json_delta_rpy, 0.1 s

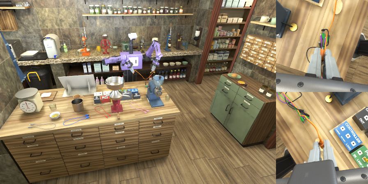R 546 -59 268, 20 45 -87, 91 -40 0, 11. L 536 213 265, 7 -38 -92, -98 -19 0, 11. Base. Camera 2398 -397 1128, -83 18 -53, 21 98 1

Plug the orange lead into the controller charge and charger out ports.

{"right": {"position": {"x": 1.1, "y": -5.6, "z": -8.2}, "rotation": {"roll": -0.6, "pitch": 0.6, "yaw": -0.2}, "grip": 0.00}, "left": {"position": {"x": -2.5, "y": -4.5, "z": -7.3}, "rotation": {"roll": 0.7, "pitch": 0.2, "yaw": -1.0}, "grip": 0.00}}
